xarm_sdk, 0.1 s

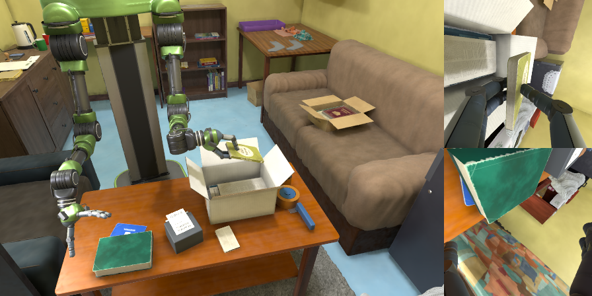R 695 -298 134, 78 43 -46, -3 76 65, 126, tips 0 -101 129, 12 100 130, -12 99 131. L 640 296 300, 18 80 -57, 13 56 82, 5, tips 0 11 143, 12 -12 145, -12 -11 145. Base. Camera 1460 -109 956, -75 32 -58, 40 92 -2
right.set_servo_cartesian([695.1, -297.7, 134.0, 125.2, 36.8, 142.0])
right.set_gripper_position(850)
right.move_thumb(0.0, -100.7, 128.5)
right.move_index(11.5, 99.9, 130.4)
right.move_middle(-11.5, 99.1, 130.7)
left.set_servo_cartesian([640.2, 295.6, 300.4, 125.0, -0.1, 167.4])
left.set_gripper_position(34)
left.move_thumb(0.0, 10.7, 142.9)
left.move_index(11.5, -11.6, 144.9)
left.move_middle(-11.5, -11.4, 144.8)
base.move(0.0, 0.0, 0.0)

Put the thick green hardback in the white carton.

right.set_servo_cartesian([701.3, -283.1, 131.0, 141.3, 39.1, 167.7])
right.move_thumb(0.0, -100.8, 128.5)
right.move_index(11.5, 100.2, 130.1)
right.move_middle(-11.5, 99.6, 129.8)
left.set_servo_cartesian([640.1, 295.6, 300.8, 124.9, -0.1, 167.4])
left.set_gripper_position(0)
left.move_thumb(0.0, -11.7, 130.4)
left.move_index(11.5, 7.1, 136.0)
left.move_middle(-11.5, 8.3, 135.1)
base.move(0.1, -0.1, 0.0)
